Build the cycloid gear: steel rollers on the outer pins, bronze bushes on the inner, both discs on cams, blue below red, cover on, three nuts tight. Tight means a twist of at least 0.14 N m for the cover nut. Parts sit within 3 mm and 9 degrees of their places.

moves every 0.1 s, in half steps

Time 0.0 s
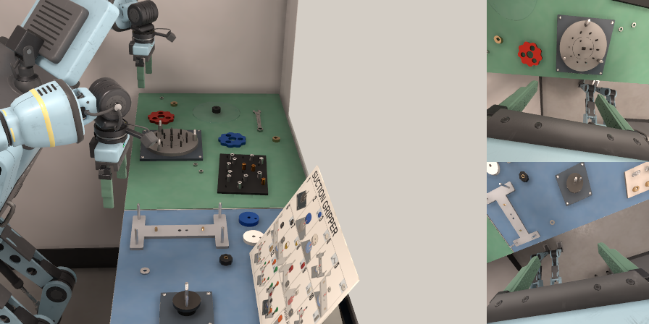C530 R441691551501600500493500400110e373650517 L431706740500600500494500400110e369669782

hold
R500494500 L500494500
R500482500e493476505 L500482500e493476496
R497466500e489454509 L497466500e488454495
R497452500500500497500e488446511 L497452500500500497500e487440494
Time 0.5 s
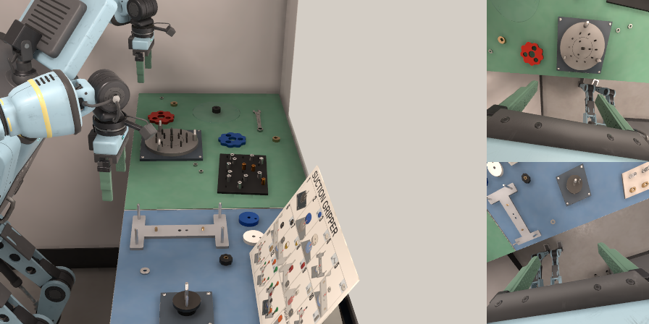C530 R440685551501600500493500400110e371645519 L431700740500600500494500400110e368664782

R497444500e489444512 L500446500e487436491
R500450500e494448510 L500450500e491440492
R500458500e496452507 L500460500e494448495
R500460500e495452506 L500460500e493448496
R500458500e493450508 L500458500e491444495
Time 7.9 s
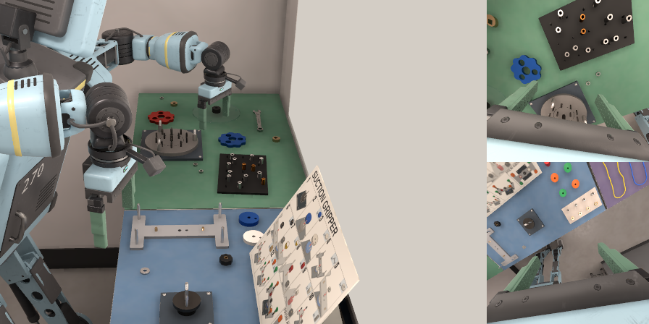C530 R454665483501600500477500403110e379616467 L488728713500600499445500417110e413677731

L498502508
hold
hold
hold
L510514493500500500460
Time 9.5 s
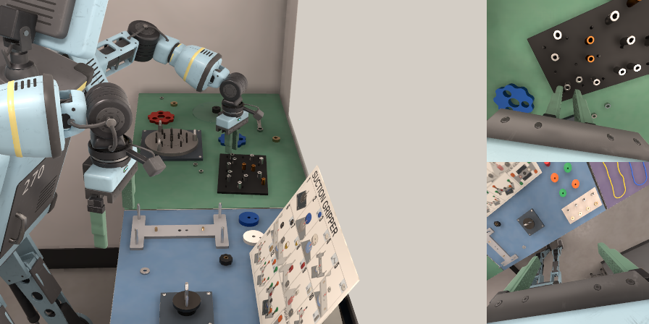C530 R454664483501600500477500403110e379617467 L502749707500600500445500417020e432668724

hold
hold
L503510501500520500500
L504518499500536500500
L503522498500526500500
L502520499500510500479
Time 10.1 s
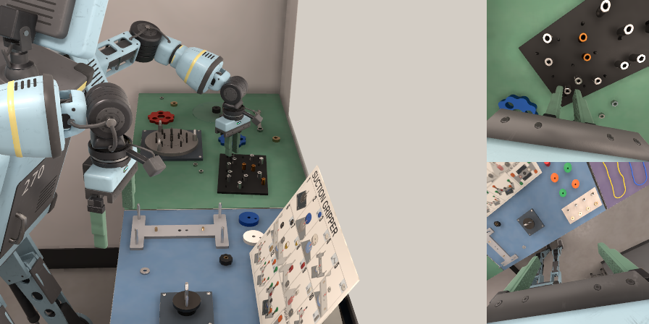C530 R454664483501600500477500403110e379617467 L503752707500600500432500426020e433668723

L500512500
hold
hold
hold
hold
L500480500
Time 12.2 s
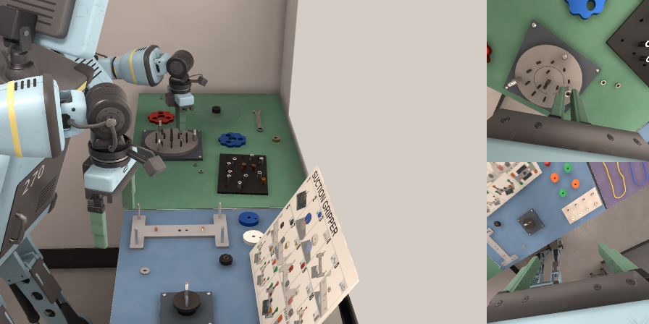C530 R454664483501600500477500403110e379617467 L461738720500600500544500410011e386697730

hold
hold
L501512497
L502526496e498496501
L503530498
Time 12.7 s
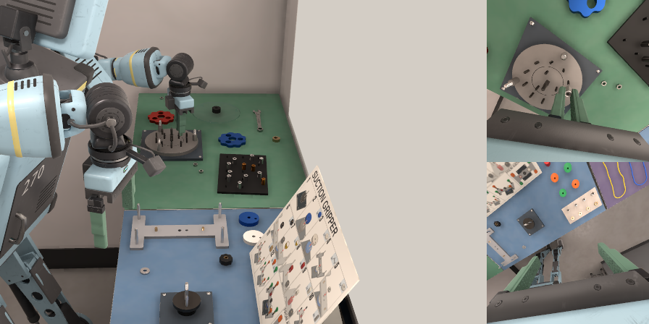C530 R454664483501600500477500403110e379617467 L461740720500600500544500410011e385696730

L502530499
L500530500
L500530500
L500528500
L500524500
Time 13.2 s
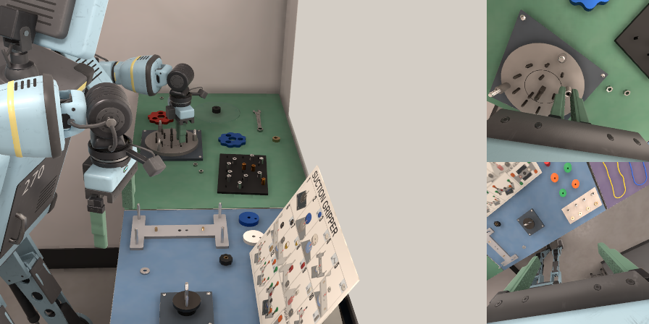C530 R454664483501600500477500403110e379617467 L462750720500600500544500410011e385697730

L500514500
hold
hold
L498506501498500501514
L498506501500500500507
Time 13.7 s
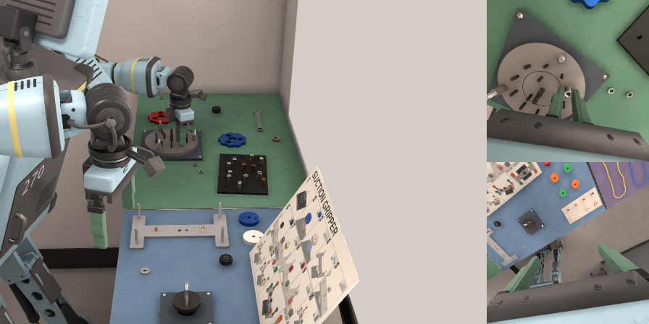C530 R454665483501600500477500403110e379617467 L461751720500600500544500410023e385697730

L500504500500500500500
hold
hold
L500498500
hold
hold
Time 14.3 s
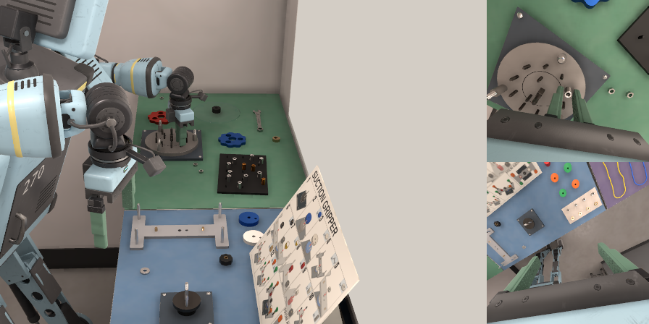C530 R454664483501600500477500403110e379617467 L462751720500600500544500410018e385697730

hold
L500478500
L505458497500500500503
L524454489500498500500
L546460479500494500500
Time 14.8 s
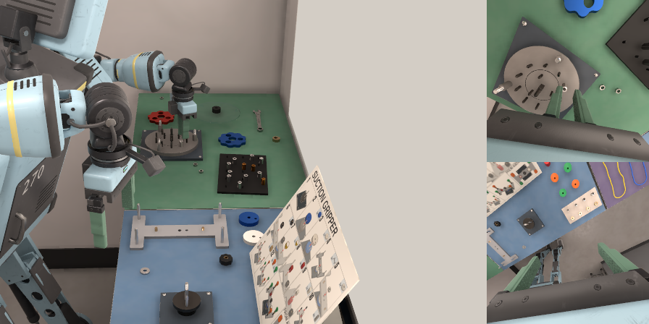C530 R454664483501600500477500403110e379617467 L465743718500600500546500411021e387696730

L570476471500492500500
L584494464500490500500e589438509
L589500461500490500500e601422501
L589502461500490500500
L592500462499490498500
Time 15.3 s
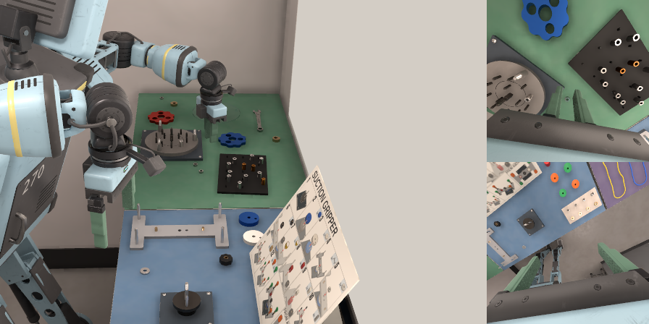C530 R454664483501600500477500403110e379617467 L488741708500600500554500416021e412678731

L590504463499490498500
L580518465500490500500e595434455
Re500504500 L567532471500492500500e583464455
L540536484e551490469
L516532492
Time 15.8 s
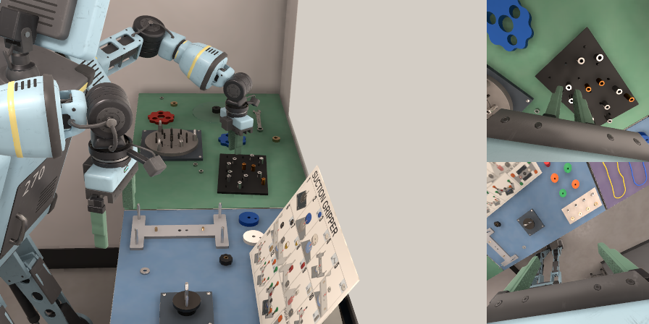C530 R454664483501600500477500403110e379617467 L505747701499600500559501419021e436663720

L502524499499500498500
hold
hold
hold
L499512498
L498522497
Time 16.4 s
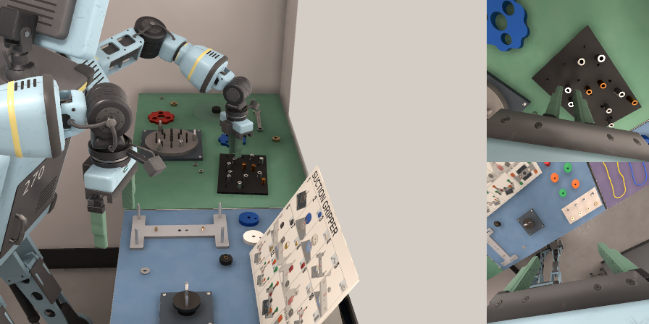C530 R454664483501600500477500403110e379617467 L505750701500600500559500419021e437664720

L498524497
L499520498
hold
hold
L500500500500500500479
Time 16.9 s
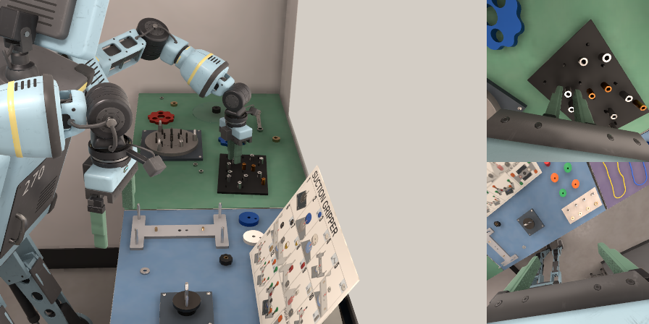C530 R454664483501600500477500403110e379617467 L505754700500600500559500419021e439665719

hold
hold
hold
hold
hold
L502478499
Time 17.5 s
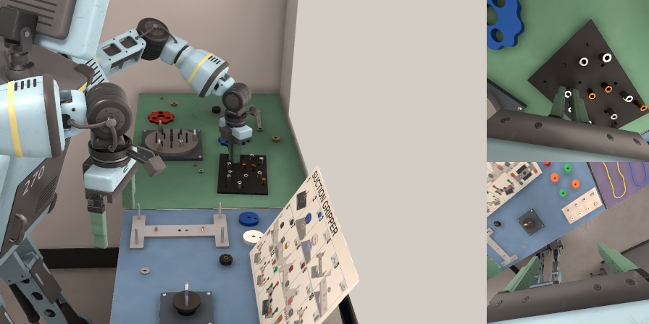C530 R454664483501600500477500403110e379617467 L505754700500600500559500419011e439665719

L500452500
L492430505500496500500
L481420515500492500500
L459432529500484500500
L436454542500476500500
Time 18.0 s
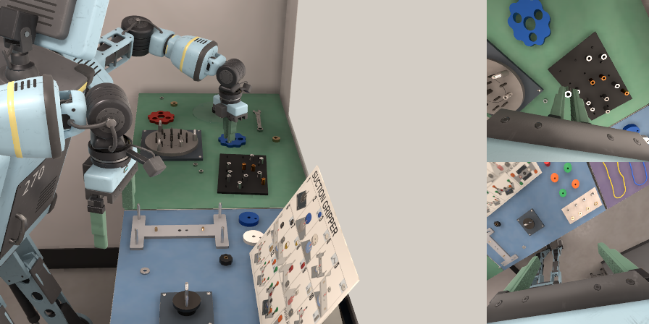C530 R454665483501600500477500403110e379617467 L498736705501600500566499425011e428665725

L423478550500470500500
L417492556501468502500e406592528
L416500557499468503500e409590514
L416502555501468502500e414580504
L418506554501468502500
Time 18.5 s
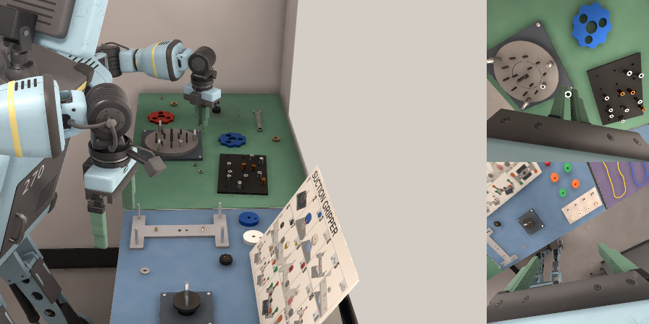C530 R454665483501600500477500403110e379617467 L476734719501600500585499448011e402689732

L424508552501472502500
L443528537501480502500
L466546522501486502500
L486548512
L496538505
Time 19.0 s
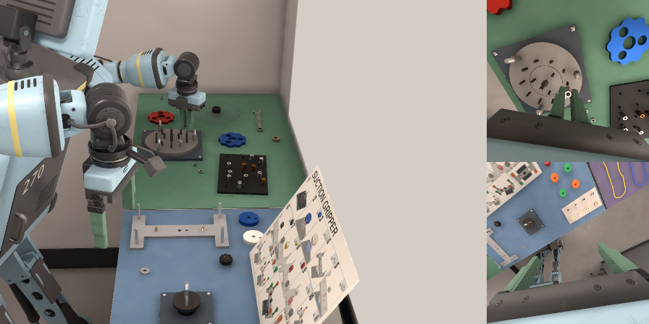C530 R454664483501600500477500403110e379617467 L466743726500600500592500460011e389700729

L498522501
hold
hold
hold
L502510499
L501518497
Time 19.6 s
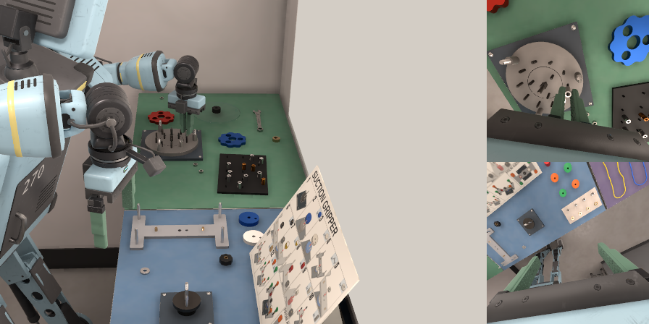C530 R454664483501600500477500403110e379617467 L466745726500600500592500460011e389701729

L500522500
L500522500
L500522500
L500518500
L500510500
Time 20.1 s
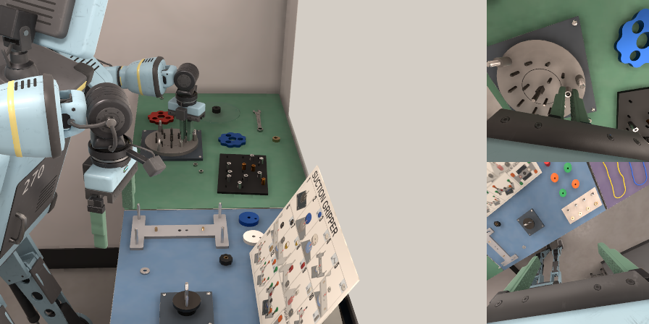C530 R454664483501600500477500403110e379617467 L466751726500600500592500460011e388702728

hold
hold
L500502500500500500514
L500502500500500500507
L500502500
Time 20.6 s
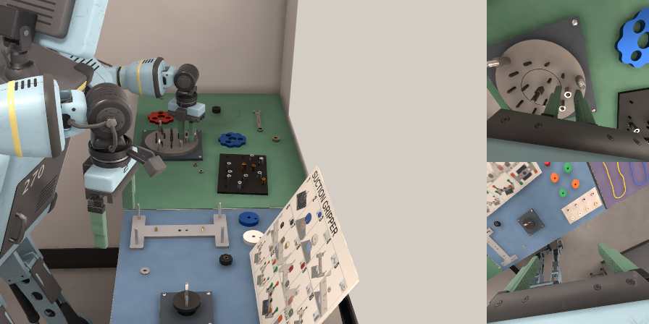C530 R454665483501600500477500403110e379617467 L466752726500600500592500460018e388702728

hold
hold
hold
L500478500e501488504
L502456499500500500503
L506438494
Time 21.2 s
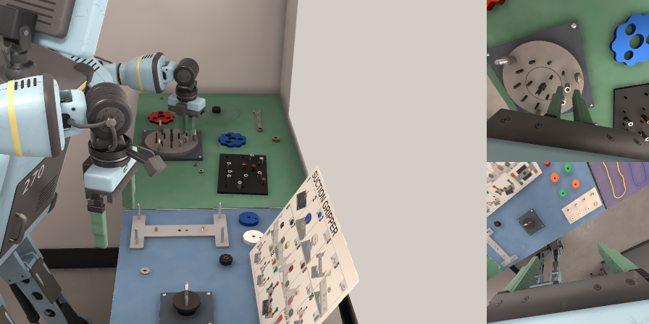C530 R454664483501600500477500403110e379616467 L466745726500600500592500460021e389700729

L514432488
L532452469
L552478452
L563492440
L571498432
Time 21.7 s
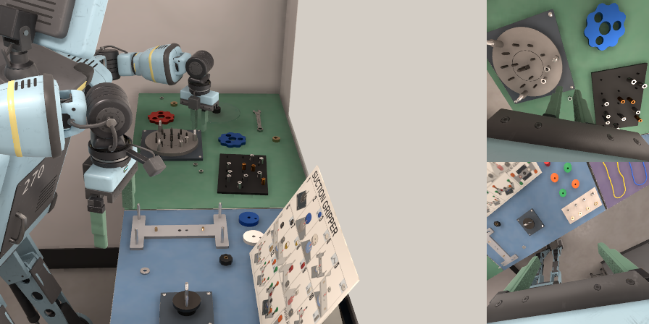C530 R454664483501600500477500403110e379617467 L478736714500600501592500460021e401692731

L572502431
L571502432
L571506432497500499500e592390473
L568514436e595404462
L554538448e584442460
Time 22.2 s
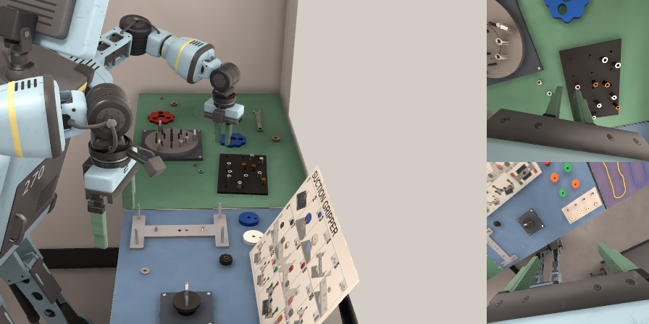C530 R454665483501600500477500403110e379617467 L497738697499600501592501460021e426665726

L539556460
L520554480
L507540493
L500520500
hold
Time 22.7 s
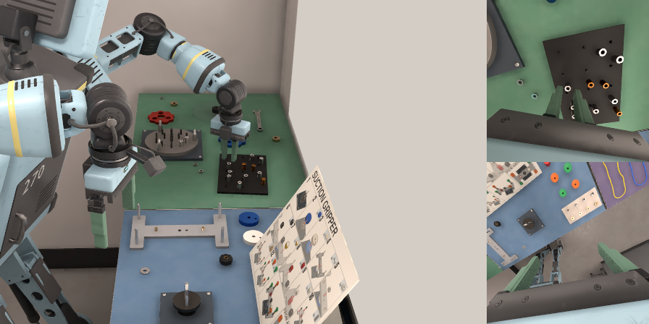C530 R454664483501600500477500403110e379617467 L501749693500600500592500460021e437661720

hold
hold
L502512499
L502524499
L500528500
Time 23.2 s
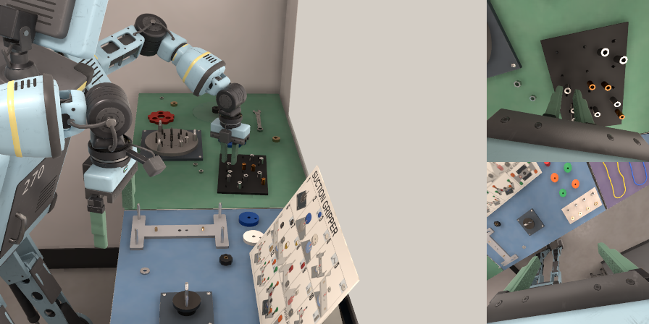C530 R454664483501600500477500403110e379617467 L501752693500600500592500460021e438662719

L500522500
L500512500
hold
hold
L500500500500500500479
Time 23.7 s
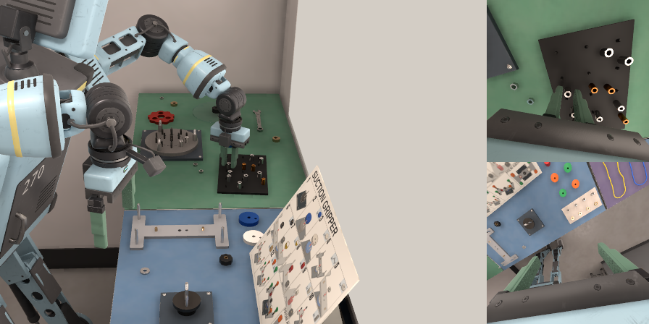C530 R454664483501600500477500403110e379617467 L501754693500600500592500460020e439662719

hold
hold
hold
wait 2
L498476501
L496448505500498500500
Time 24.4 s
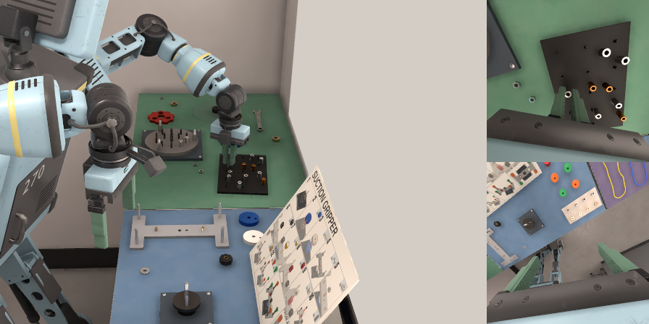C530 R454665483501600500477500403110e379617467 L501751693500600500592500460011e438662719

L487424516500492500500
L473416532500486500500
L456430553500476500500
L442454569501468502500
L433478577501462502500
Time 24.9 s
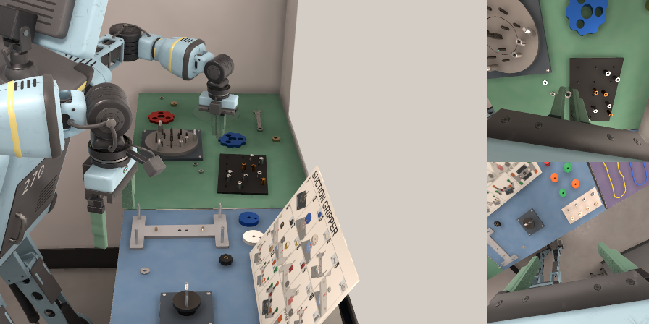C530 R454664483501600500477500403110e379617467 L492734704501600500597499477011e419672729

L431492581501460502500e416612514
L428500583501460502500e420596502
L428500583501460502500e427576495
L429502582501460502500e432550494
L433510577502464503500e435518499
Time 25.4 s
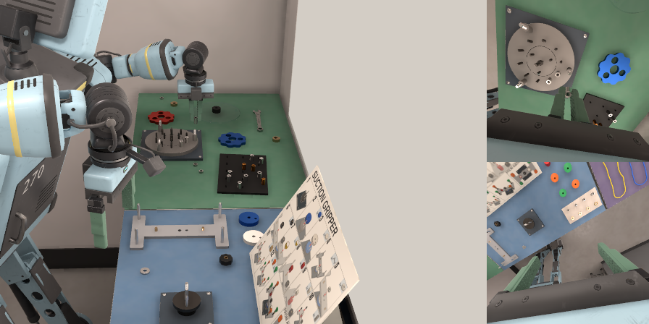C530 R454664483501600500477500403110e379617467 L471733727501600499599499517011e397696730

L450530559504472502500e446500502
L469550540503482501500e461504499
L484550520
L494540506500498500500
L500522500
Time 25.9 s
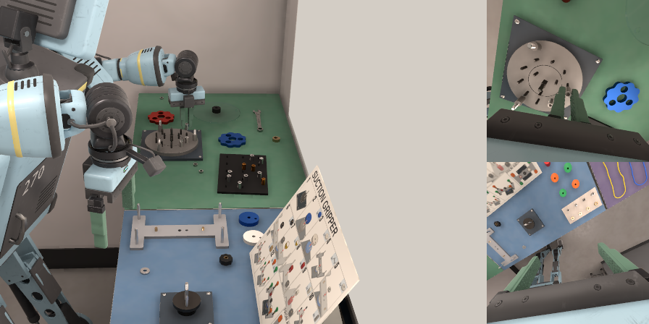C530 R454664483501600500477500403110e379617467 L465744735500600500596500528011e388698730

L500508500
hold
hold
L500508500
L500518500
L500522500
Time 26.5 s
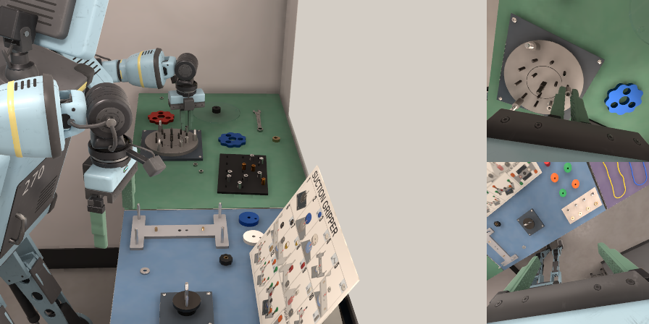C530 R454664483501600500477500403110e379617467 L465746735500600500596500528011e388699730

L499522498
L500522500
L500520500
L498512501
hold
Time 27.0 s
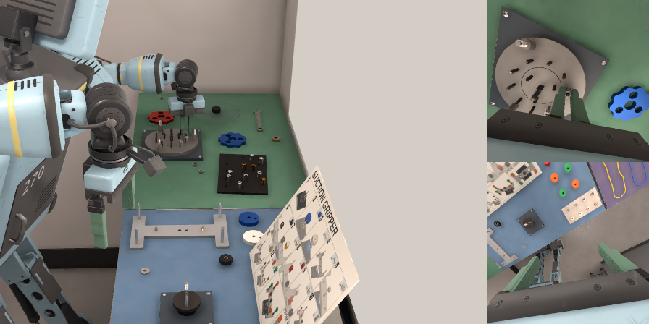C530 R454664483501600500477500403110e379617467 L465751734500600500596500528011e388700729

hold
L498502501500500500514
L498502501500500500507
hold
hold
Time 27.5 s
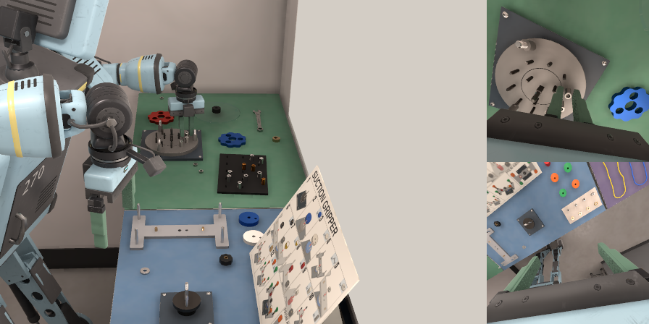C530 R454664483501600500477500403110e379617467 L465752734500600500596500528018e387700729

hold
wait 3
L500476500
L502452499500500500503
L508432490500502500500
L515428479500508500500
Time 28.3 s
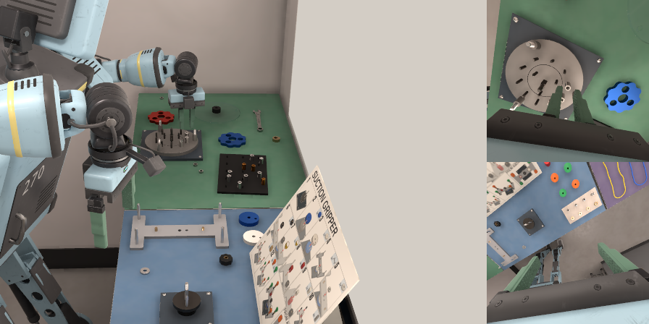C530 R454664483501600500477500403110e379617467 L465745734501600500596499528021e389699730

L533448455501518502500e535466510
L549478432499526503500
L556494418498530501500
L559500414500532500500
L560500413500532500500
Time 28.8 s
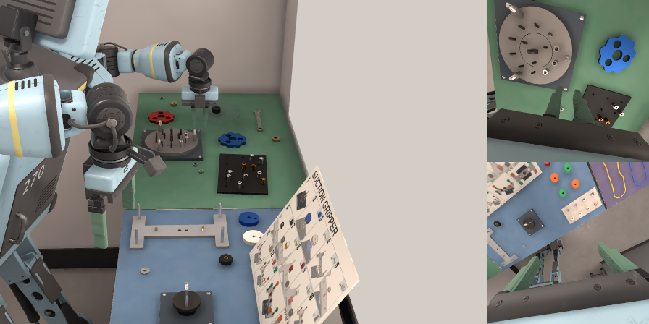C530 R454665483501600500477500403110e379617467 L478735716500600501600500504021e403687732

L560500413497532499500
L560500413497532499500
L560502413499532498500
L560506413499532498500
L556516418497532499500e591438453
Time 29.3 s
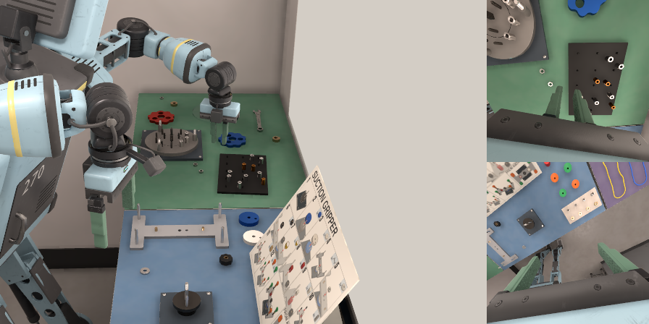C530 R454664483501600500477500403110e379617467 L493735694500600501597500477021e427664726

L546542432497526499500e579466453
L532564450499518498500e565488460
L518558476499510498500e537502473
L507540493e518510488
L502520499
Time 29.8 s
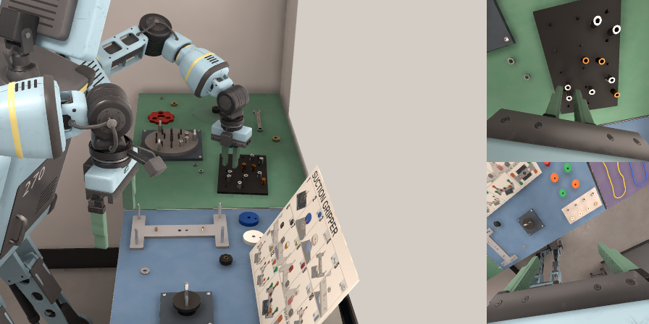C530 R454665483501600500477500403110e379617467 L502748681500600500592500460021e442661716

hold
hold
hold
L500512500
L500524500
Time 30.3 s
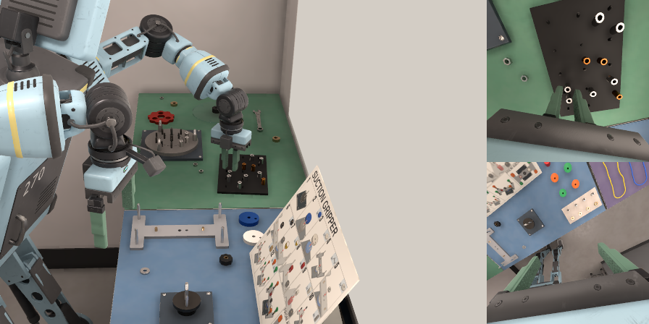C530 R454664483501600500477500403110e379617467 L502751681500600500592500460021e442661716

L500526500
L500522500
L500512500
hold
hold
L500500500500500500479
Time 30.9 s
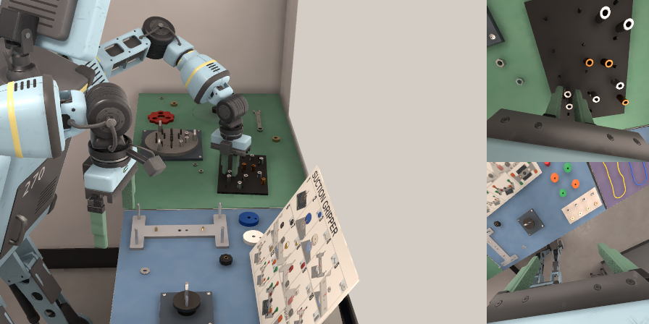C530 R454664483501600500477500403110e379617467 L502754681500600500592500460021e444662715

hold
hold
hold
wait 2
L500476500
L498450501500502500500
